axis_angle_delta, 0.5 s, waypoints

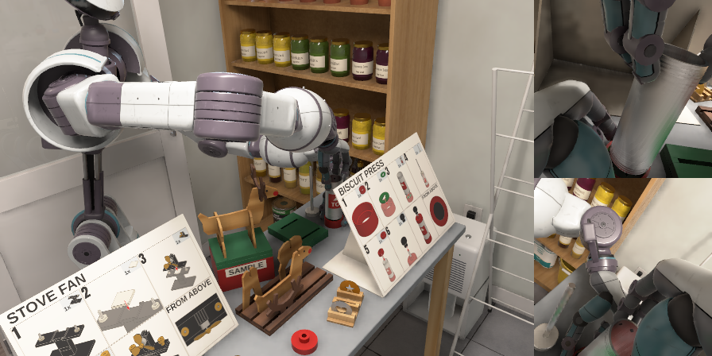R 658 -122 158, 0 0 -100, 71 70 0, 42, tips 21 27 153, 34 89 154, 9 90 154. L 663 -115 18, -53 -52 -67, -70 71 0, 33, tips 22 -21 153, 22 -94 155, 9 -56 79. Base. Camera 333 -1319 840, 9 88 -47, 99 -15 -8

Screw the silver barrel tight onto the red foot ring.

right position: -0.2 0.3 -0.3; rotation: 0.38 -0.92 0.03 1.4; gripper: 2.7; thumb: 0.3 2.9 -0.8; index: -0.2 -1.6 -0.4; middle: -0.1 -1.5 -0.5
left position: 0.0 0.0 0.0; gripper: 1.8; thumb: 0.2 -3.0 -0.7; index: 0.4 3.0 -0.7; middle: 0.0 0.1 0.1
base: 0.0 0.0 0.0
